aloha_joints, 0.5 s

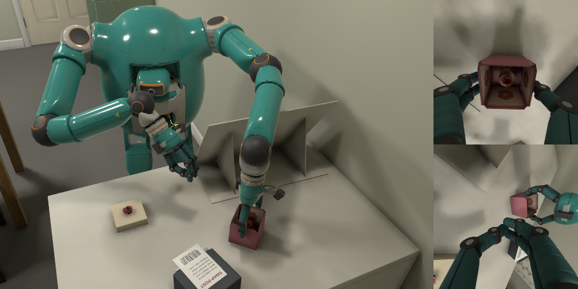R joints 71 32 -45 109 50 -78 28, 515 52 141, 44 47 -77, 51 57 64, 0, tips 0 -4 143, 12 4 146, -12 4 146. L joints 102 38 -98 47 -70 76 -7, 639 191 68, 0 0 -100, 83 -56 0, 80, tips 0 50 146, 12 -48 147, -12 -47 147. Torso joints 461. Base. Camera 1301 -62 854, -77 19 -61, 21 98 2
[1.789, 0.659, -1.705, 0.812, -1.228, 1.319, -0.121, 0.64, 0.000, 0.050, 0.146, 0.012, -0.048, 0.147, -0.012, -0.047, 0.147, 1.239, 0.561, -0.784, 1.897, 0.867, -1.369, 0.488, 0.00, 0.000, -0.004, 0.143, 0.012, 0.004, 0.146, -0.012, 0.004, 0.146, 0.461, 0.000, 0.000, 0.000]

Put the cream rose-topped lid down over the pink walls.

[1.789, 0.659, -1.705, 0.812, -1.227, 1.320, -0.121, 0.59, 0.000, 0.046, 0.146, 0.012, -0.045, 0.147, -0.012, -0.044, 0.147, 1.238, 0.561, -0.784, 1.897, 0.867, -1.369, 0.488, 0.00, 0.000, -0.004, 0.144, 0.012, 0.002, 0.145, -0.012, 0.004, 0.146, 0.461, 0.000, 0.000, 0.000]
